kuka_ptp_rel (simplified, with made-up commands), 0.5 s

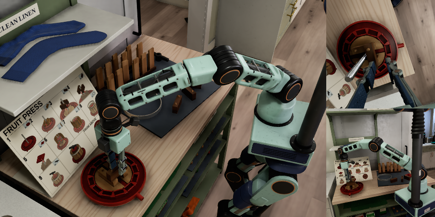R joints -51 51 -21 56 16 76 -35, 515 420 147, 0 -1 -100, -93 37 -1, 29. Torso joints 386. Base. Camera 155 1094 1108, 21 -70 -68, -96 -28 0

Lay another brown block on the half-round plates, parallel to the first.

PTP_REL {A1 -0.77, A2 -14.42, A3 -1.61, A4 28.38, A5 -2.03, A6 -13.67, A7 -12.47}
